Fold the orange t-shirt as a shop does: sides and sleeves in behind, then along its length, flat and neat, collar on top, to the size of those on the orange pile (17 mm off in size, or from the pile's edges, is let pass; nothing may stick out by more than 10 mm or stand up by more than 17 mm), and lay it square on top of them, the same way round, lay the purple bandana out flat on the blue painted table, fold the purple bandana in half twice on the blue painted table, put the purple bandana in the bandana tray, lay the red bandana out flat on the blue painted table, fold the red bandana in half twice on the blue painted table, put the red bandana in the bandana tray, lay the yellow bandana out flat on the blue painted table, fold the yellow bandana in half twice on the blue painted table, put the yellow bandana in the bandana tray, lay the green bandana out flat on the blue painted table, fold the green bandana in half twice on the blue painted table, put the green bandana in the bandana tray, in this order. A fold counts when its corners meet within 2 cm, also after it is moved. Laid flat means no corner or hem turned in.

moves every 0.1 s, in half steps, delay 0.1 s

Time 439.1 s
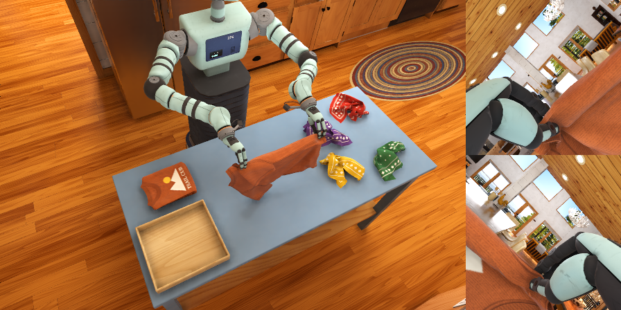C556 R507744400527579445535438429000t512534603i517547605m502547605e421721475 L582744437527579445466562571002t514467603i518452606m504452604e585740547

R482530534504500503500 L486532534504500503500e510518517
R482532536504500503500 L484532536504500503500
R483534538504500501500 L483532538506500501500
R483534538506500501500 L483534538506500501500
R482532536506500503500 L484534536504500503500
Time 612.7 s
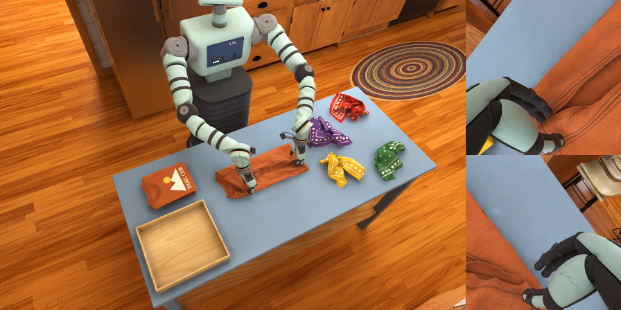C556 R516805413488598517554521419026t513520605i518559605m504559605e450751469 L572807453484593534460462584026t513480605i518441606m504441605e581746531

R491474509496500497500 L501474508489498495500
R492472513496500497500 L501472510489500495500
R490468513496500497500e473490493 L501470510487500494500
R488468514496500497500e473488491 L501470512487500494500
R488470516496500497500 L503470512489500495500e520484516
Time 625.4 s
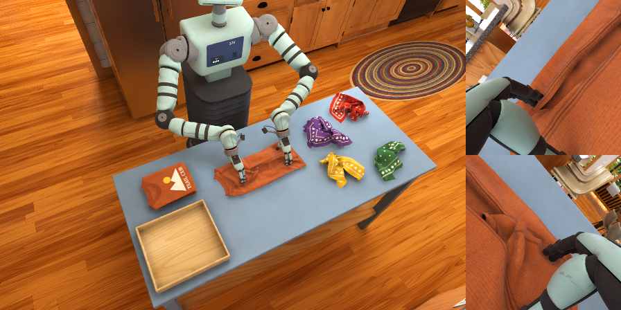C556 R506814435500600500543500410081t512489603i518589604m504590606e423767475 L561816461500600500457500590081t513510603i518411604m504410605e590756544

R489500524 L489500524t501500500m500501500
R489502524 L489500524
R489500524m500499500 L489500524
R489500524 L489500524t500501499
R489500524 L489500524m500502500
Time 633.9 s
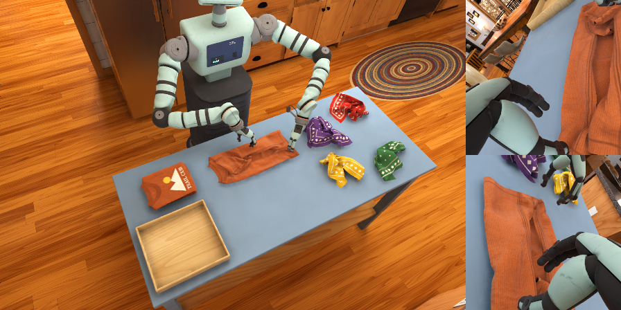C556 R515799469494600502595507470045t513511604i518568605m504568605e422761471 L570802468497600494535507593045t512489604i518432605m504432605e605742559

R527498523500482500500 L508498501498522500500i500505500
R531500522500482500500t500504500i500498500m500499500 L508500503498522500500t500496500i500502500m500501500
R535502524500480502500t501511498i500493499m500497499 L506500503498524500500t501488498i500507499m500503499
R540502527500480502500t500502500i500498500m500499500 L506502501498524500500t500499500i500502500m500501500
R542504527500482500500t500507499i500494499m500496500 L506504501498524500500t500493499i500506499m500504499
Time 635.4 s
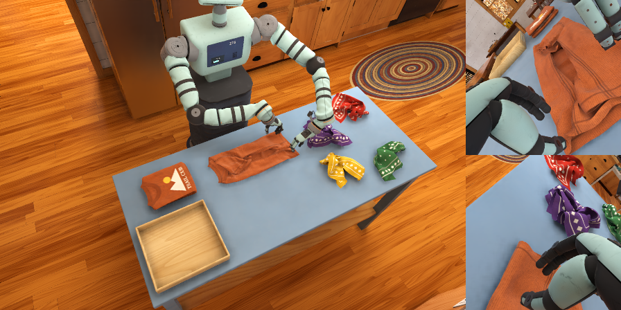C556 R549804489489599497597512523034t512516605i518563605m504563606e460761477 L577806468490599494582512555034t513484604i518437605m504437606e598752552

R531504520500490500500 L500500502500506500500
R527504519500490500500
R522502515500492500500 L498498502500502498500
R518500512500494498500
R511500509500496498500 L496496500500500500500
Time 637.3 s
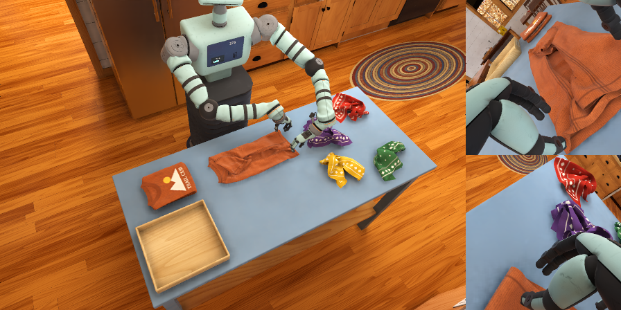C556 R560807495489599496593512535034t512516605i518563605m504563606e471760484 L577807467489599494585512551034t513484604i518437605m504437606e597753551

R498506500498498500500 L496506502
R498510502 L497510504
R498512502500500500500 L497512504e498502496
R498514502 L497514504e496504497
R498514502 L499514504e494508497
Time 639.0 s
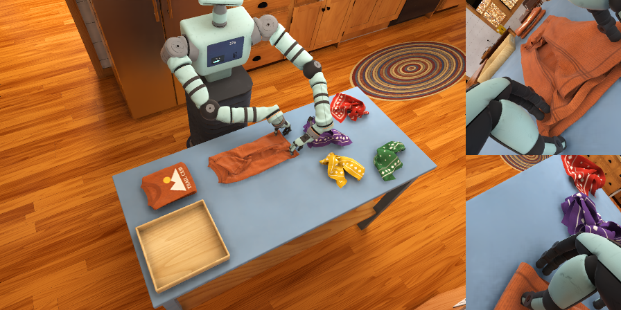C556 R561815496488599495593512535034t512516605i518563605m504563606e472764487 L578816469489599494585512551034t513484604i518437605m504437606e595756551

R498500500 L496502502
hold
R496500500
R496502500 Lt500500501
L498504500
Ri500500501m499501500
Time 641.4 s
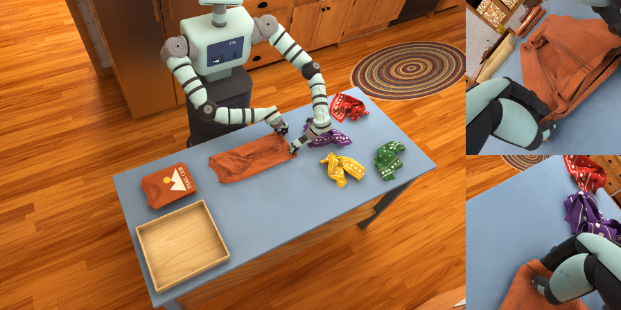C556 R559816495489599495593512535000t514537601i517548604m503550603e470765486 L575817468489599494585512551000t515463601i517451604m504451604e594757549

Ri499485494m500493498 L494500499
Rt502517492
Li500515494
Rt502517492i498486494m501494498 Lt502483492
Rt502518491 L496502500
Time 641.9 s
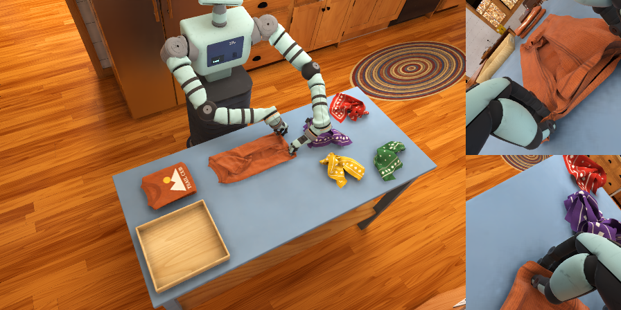C556 R558816495489599496593512535000t513538601i518546604m503548603e469765486 L575817467489599494585512551000t514463601i516450604m503451604e593757549

Ri499484493m501494498 Lm501507498
R496500500m500494498 L498500500t502482491m501508497
hold
R496502500t505518491m500493497 Li501516493
hold
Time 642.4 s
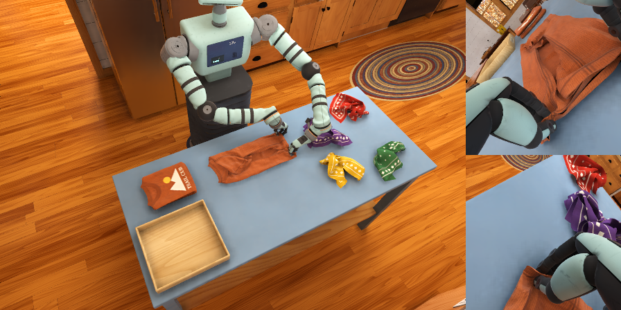C556 R558816495489599495593512535000t510539601i516544604m503547604e469765486 L575817467489599494585512551000t514463601i516450604m504451604e593757549

hold
Ri500485493
hold
R496500499 L496498502
R496494499 L494494501500500498500
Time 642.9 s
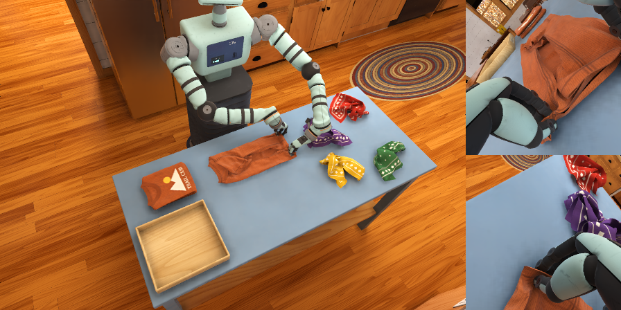C556 R558816495489599495593512535000t511540601i519543604m503547604e469765486 L575817467489599494585512551000t516463602i519451604m504452604e593757549

R494486499500500498500m501492497 L492486499501500496500
R490476497501500494500 L490474499503500496500
R488470498503500494500i496488494 L488468498503500496500
R488466498503500494500 L488464498503500494500
R487464496503500494500t505517491 L488462498503500494500
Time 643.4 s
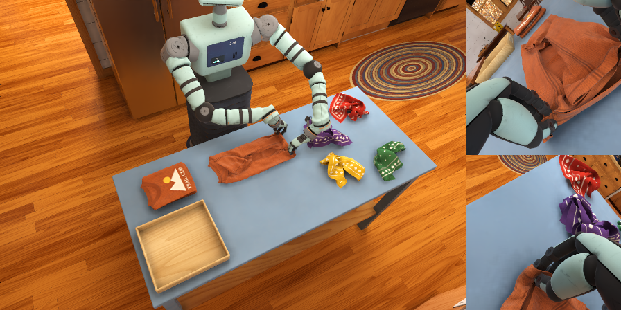C556 R556812494492600496593509535000t511541600i520541604m503546604e466764483 L573813467492600496586509551000t516463602i519451604m504452604e595754549

R487466496503500494500 L486466498503500494500
R487468496503500494500i497487493 L483468496503500494500
R485470494503500494500m501492496 L483470494503500494500
R481470492503500492500 L481468492505500493500
R479468491503500492500i499486493 L479468493505500493500m500508497
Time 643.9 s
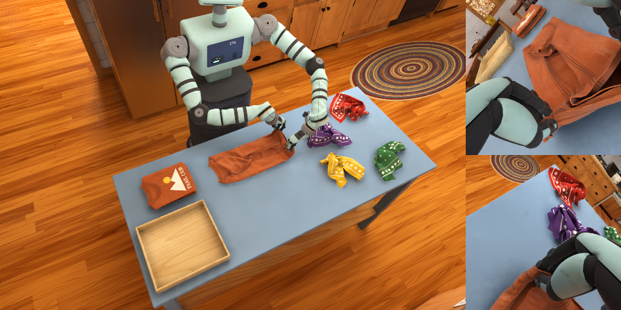C556 R554804492498600499593502536000t510541601i517542604m503546605e461763479 L570804465499600499586502551000t516463602i519451604m504452604e596748547

R477468491503500492500t506517491 L475468493505500491500
R475468491503500492500 L475468491505500491500
R475470491505500489500 L475468491505500491500t501481490
R477472491505500491500 L475470491505500491500
R479474491503500494500 L477472493503500494500
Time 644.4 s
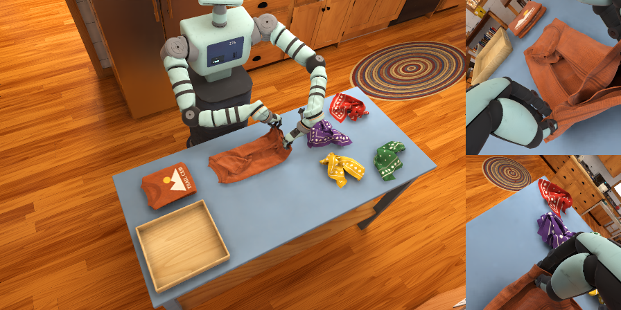C556 R548796490507600502593493535000t510541601i517542604m503546605e452763475 L565796463507600504586492551000t516463602i519451604m503453605e594742542

R481478492501500494500 L481476494503500494500
R485482496501500494500 L485482496503500496500
R490486497 L488486498502500498500
R494492499502500498500 L492492499i498517493
hold
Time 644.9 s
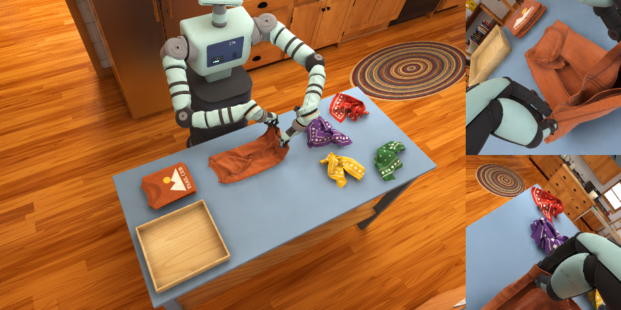C556 R544791487512599504593487535000t510541601i517542604m503546605e446763474 L560791461512599507585487551000t516463602i519451604m503453605e592737538

hold
Lt500480490m500508496
hold
L498496502
hold
Lt500479489
Li496517492
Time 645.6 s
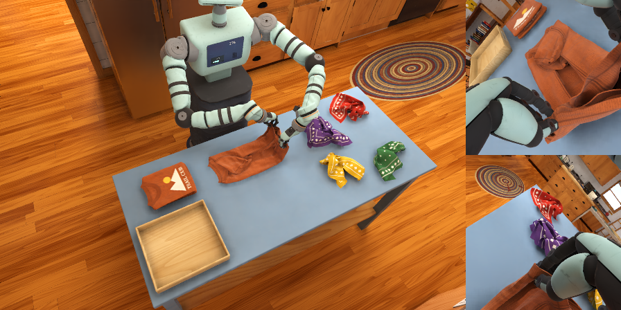C556 R544791487513599505593486535000t510541601i517542604m503546605e446763474 L560791461512599507585487551000t516463602i520451605m502454604e592737538

hold
Li498518492
Lt503480490
hold
B500499500
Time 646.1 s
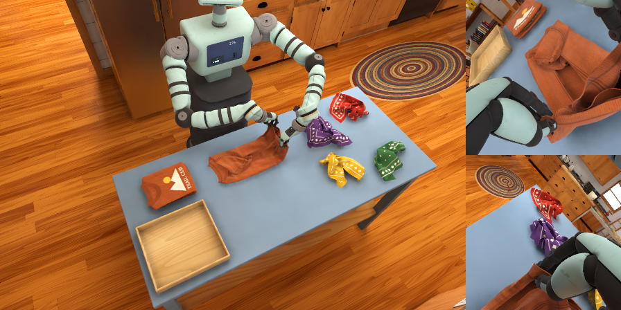C556 R544791487513599505593486535000t510541601i517542604m503547605e446763474 L560791461511599507585487551000t515462602i517450605m503458602e592737538

Lm501504499 B500493500
R498496502 B500481500
L492496499502500498500i498520492 B500468500
Lt500480489 B500456501
B500447501
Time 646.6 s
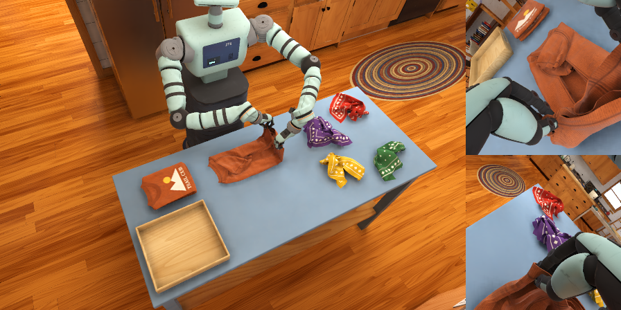C556 R536791484512599504593487535000t510541601i517542604m503547605e438763470 L552791457511599507585487551000t517461602i520450606m504459602e584737534

Lt500480489m500503498 B499441500
Lm500504498 B499439500
B500441500
B500445500
B500452500
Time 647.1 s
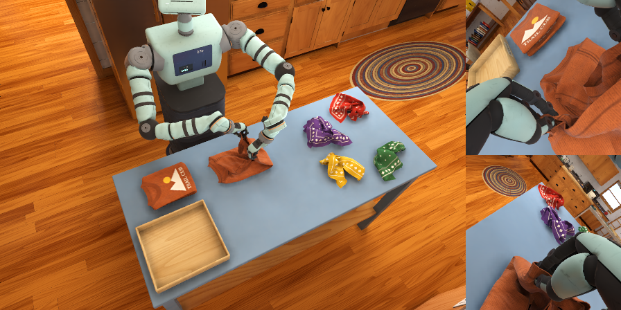C556 R505791469513599505593486535000t510541601i517542604m503547605e411763457 L521791442512599507585486551000t514458601i522453605m503459603e556737521

B500462501
B500474501
B500487500
hold
hold
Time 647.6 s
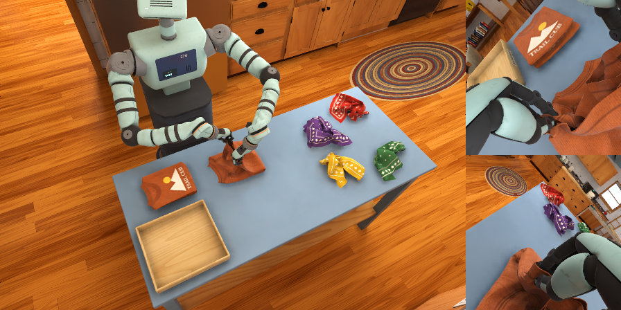C556 R491791462513599505592486535000t510541601i517542604m503547605e395763449 L507791435513599508585485551000t514458601i522453605m503459603e540737513

hold
hold
hold
L494496501
hold
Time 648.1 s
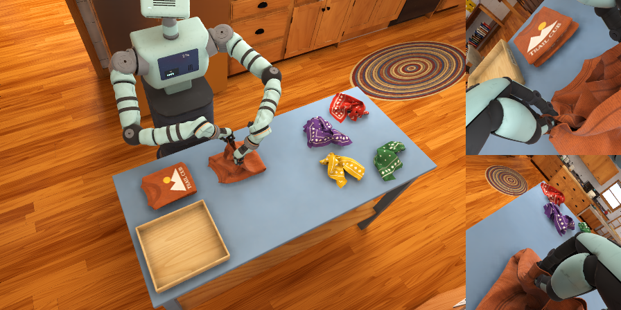C556 R492791463513599505593486535000t510541601i517542604m503547605e394763449 L508791436512599507585486551000t514458601i522453605m503459603e540737513

hold
hold
hold
hold
R496498499 L496498499
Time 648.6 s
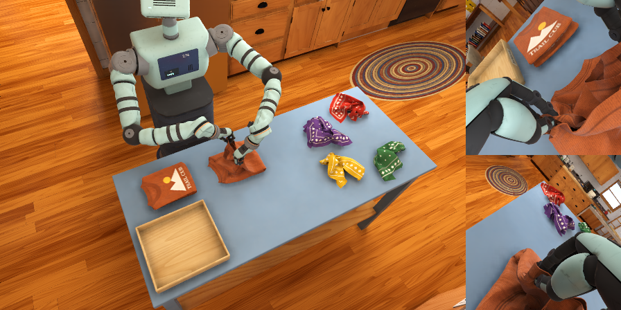C556 R493791463513599505593486535000t510541601i517542604m503547605e394763449 L509791436512599507585486551000t514458601i522453605m503459603e540737513

R496500497500500498500 L494498497502500498500
R495502495501502496500 L491500495503498496500
R493502491501502494500 L489504491503498494500
R490504487503502494500 L486504488503498492500
R490506485503502492500 L484504486503498492500
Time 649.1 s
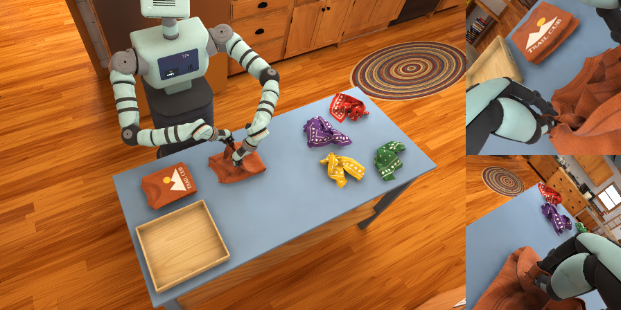C556 R492792461516599506592483534000t510541601i517542604m503547605e392764449 L507792434515598510584482552000t514458601i522453605m503459603e537737511

R490508483503502490500 L484506484505498491500
R490510485503502490500 L482508484507498489500
R490510487503502492500 L482508486507498489500
R490508487503502492500 L484508488505498489500
R491508491503502492500 L487508490505498491500
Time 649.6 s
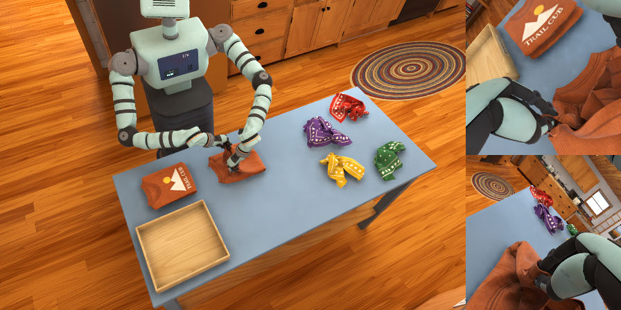C556 R490795456525597509591474532000t510541601i517542604m503547605e387769451 L503795430524596516581471552000t514458601i522453605m503459603e529736504

R491508495503502492500 L487508494505498491500
R492510497503502492500 L488508498503498492500
R492508499501502492500 L490508497503498492500
R492508501501502492500 L490508499505498491500
R492510501503502494500 L492508501505498491500
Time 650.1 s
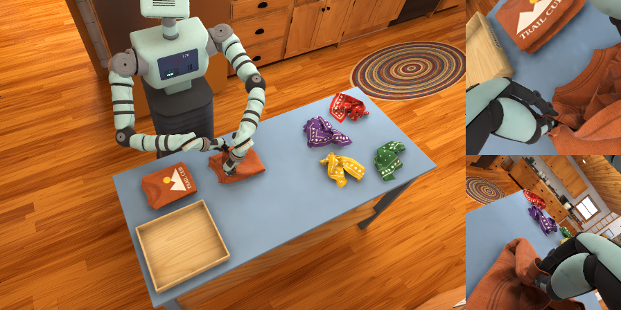C556 R488798455532594510589466530000t510541601i517542604m503546605e383774454 L500798427531593521577462552000t514458601i522454605m503459603e522736499

R494510501503502494500 L490510501505498491500
R494510503501502494500 L492510501505498493500
R492510503501502494500 L492508501503500494500
R492510503501502494500 L490508503503500494500
R493508505501502494500 L491510505505498493500
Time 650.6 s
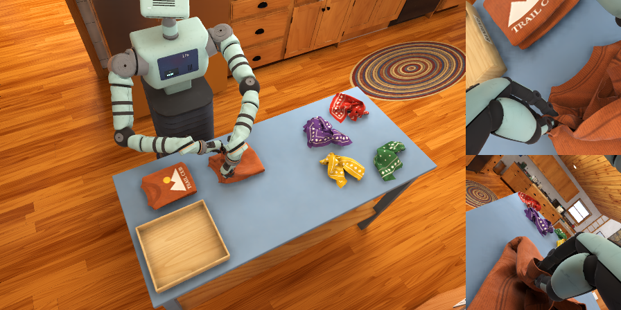C556 R486801455538592512587460527000t510541601i517542604m503546605e380778457 L498801427537589526573455551000t514458601i522454605m503459603e515737496

R493510507501502494500 L489510505505498493500
R491510507501502494500 L489508505503500492500
R491510507501502494500 L489508505503500492500
R491510507501502494500 L491508505505500493500
R491508507501500496500 L491510505505500493500
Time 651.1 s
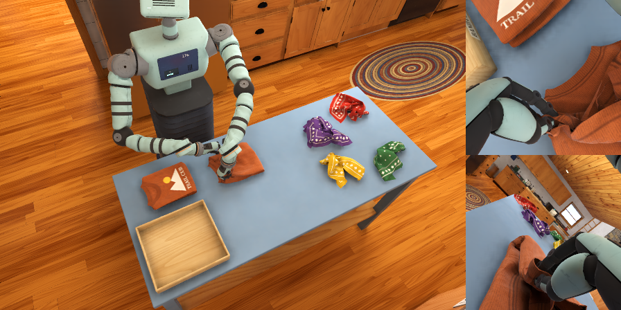C556 R484805456544589512585454525000t510541601i517542604m503546605e376782461 L495805428543585530569447549000t514458601i522454605m503459603e509739494

R493508507501500496500 L491508505503500494500
R493508507501502496500 L493506505503498496500
R493506509 L493506507501498496500
R495504507502500498500 L495504507501500496500
R497502504 L497500506
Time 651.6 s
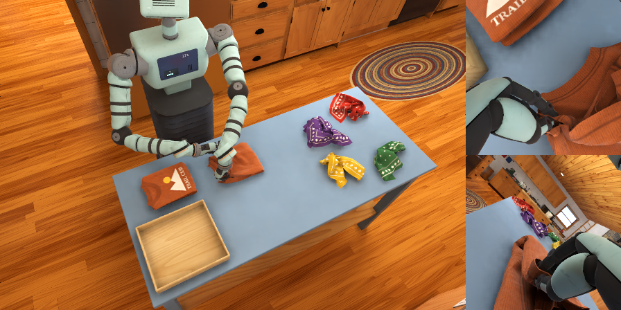C556 R482807457547587513584451524000t510541601i517542604m503547605e373785465 L493808428547582533566442548000t514458601i522454605m503459603e503740492

R499500504500500498500 L497498504
hold
hold
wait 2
L501496506
L503496508
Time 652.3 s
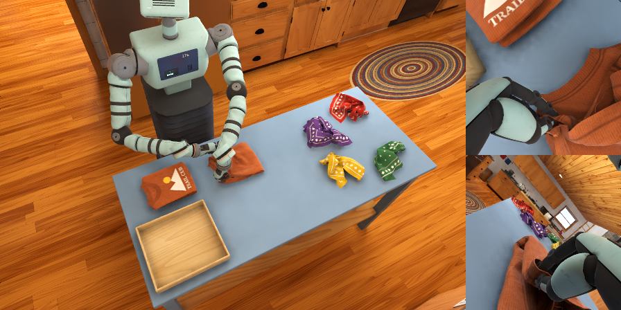C556 R482808457548587513583450524000t510541601i517542604m503546605e373786466 L493808428548581534566442547000t514458601i522454605m503459603e502741492

hold
hold
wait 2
L499498504
R498498502 L498498502
R496500502 L498498500498502498500
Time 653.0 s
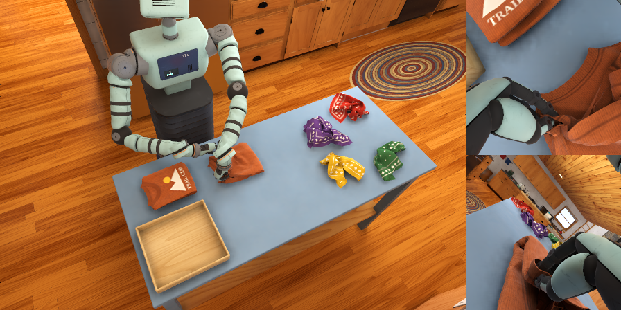C556 R482808457548587513583450524000t510541601i517542604m503546605e373786466 L493808429547581534566442547000t514458601i522454605m503459603e503741492

R496500500 L498500500494504499500
R494500501 L498500498492504499500
R494500501 L498502498494504499500
R494500501 L498502496494504499500
R494500501 L498502496492504499500
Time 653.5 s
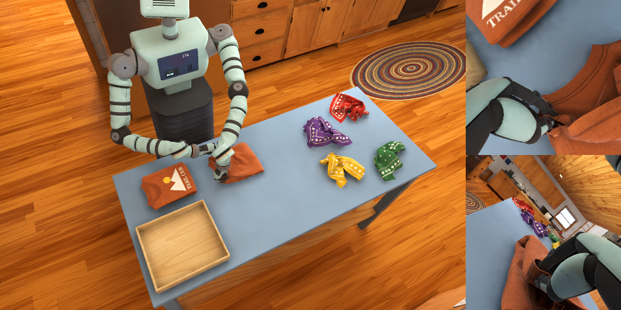C556 R480809457548587513583450524000t510541601i517542604m503546605e372786466 L493809427550582528567443548000t514458601i522454605m503459603e503741493

R494500501 L496502497492506499500
R496500500 L498502496492506499500
R496500500 L498502498492504499500
R496500500 L498502500494502499500
L498500500496502499500
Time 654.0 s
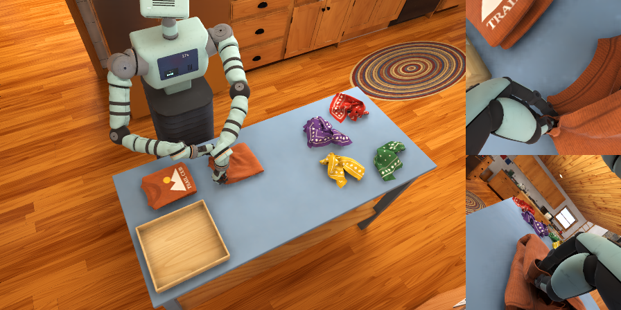C556 R479810457548587513583450524000t510541601i517542604m503546605e370786466 L492811425551583520568446549000t514458601i522454605m503459603e505741493

R498498502 L498498500
R498498502
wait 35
Rt505515492i499489494m501493496 Lt501485492i495514493m501503499
Rt504503498i500498498m500499498 Lt500498499i495507497m500496501
R500496502t503489503i500509501m500506500 Lt499513502i496496499m500489502
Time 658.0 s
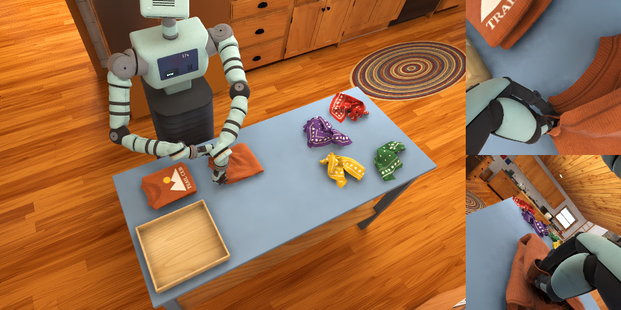C556 R478810456548587513583450524000t510541601i518542604m503547605e370786466 L491811424552583518569446549000t514458601i522454605m503459603e505742493

Rt502483504i500513502m500508501 Lt498518503i497492500m500490501
Rt503481504i499514502m500507501 Lt499521504i498491500m500489502
Lt499515503i498493501m500492502
Rt500496500i500503500m500501500 Lt500505501i499497500m500496501
Ri500499500 Li499500500
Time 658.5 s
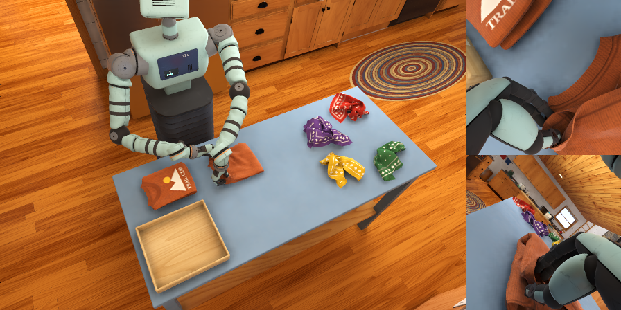C556 R478810456548587513583450524019t513524605i518555605m503555605e370786466 L491811424552583518569446549018t512476604i518445605m503447605e505742493

Lt500498500i500501500
R500496502t500501500 L499494504
R500494502 Lt500499500
R498494502 L498494502
R498494502 L498494502
R498494500 L498492502
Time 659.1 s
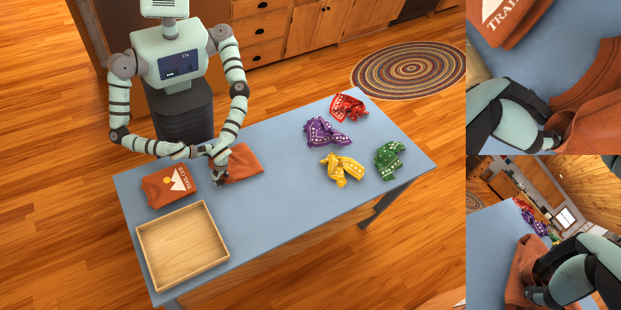C556 R478809456548587513583450524018t513524604i518555605m503555605e370786466 L491811424552583518569446549018t512476605i517445605m503445605e505741493

R496494500t500499500i500501500m500501500 L498492502t500501500i500499500m500499500
R494492501 L496492500
R492492499 L492492501
R490490499 L490490499
R488488499 L488488499
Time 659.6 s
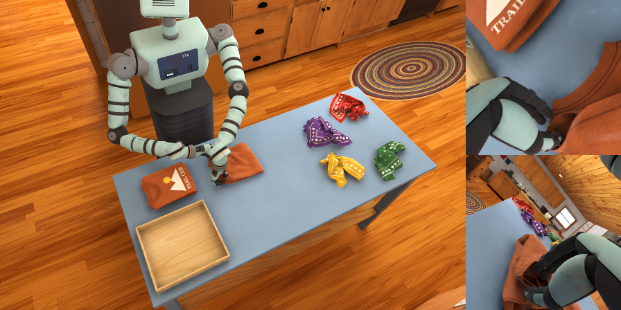C556 R476808455548587513583450524020t513523604i518555605m503556605e368786466 L490809424552583519569446549020t512477605i517444605m503444605e504741493

R488488498 L486488500
R487488496 L488488498
R486486498 L490488497
R488486499 L488488499
R490486499 L490486501
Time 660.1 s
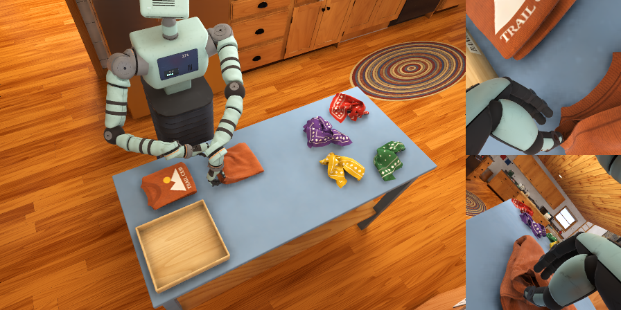C556 R473805454548587513583450524020t513523604i518555605m503556605e365784465 L486807422552583519568446549020t512477605i517444605m503444605e500740492

R490484501500502502500t500497500i500503500m500503500 L495484505498500502500t500503500i500497500m500497500
R492482503 L497482506499500504500
R494482503499502506500 L497478506497498506500e518484502
R494478503497502510500 L495476509493496511500
R495476505498504512500 L498474512494494515500
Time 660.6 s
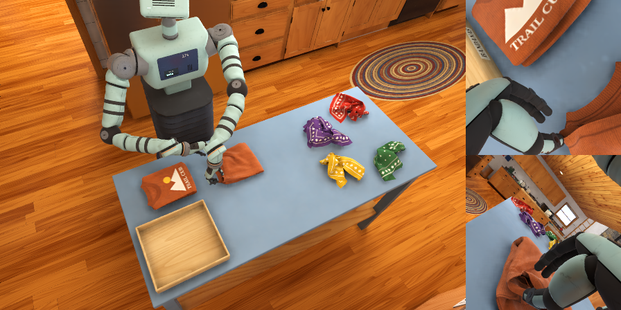C556 R470801454545588512585453522025t512520604i518558605m503558605e362782463 L484803422549586517570450551026t512480605i517441605m503442605e502737492

R497474506496506515500 L498474514492492517500
R497474508496506517500 L496474513492492517500
R497474506496504517500 L498474512492494517500
R497476506496504515500 L498476512492494517500
R497478504498504512500 L497478510492494515500
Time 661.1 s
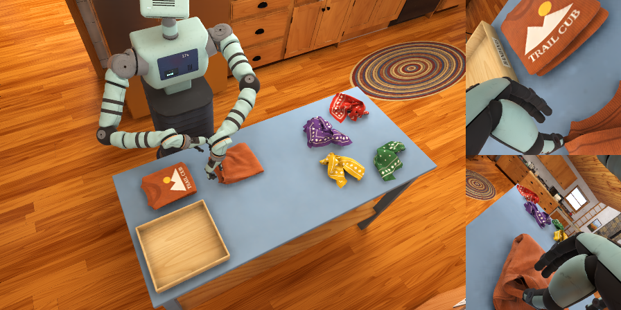C556 R468795455533594507592467519026t512520604i518558605m503559605e362774456 L482797425534593513573465559026t512480605i517441605m503441605e515734495

R497482504497504510500 L499482508494494513500
R499488504497502508500 L499486508497496508500
R499492504499502504500 L499492506499498506500
hold
hold
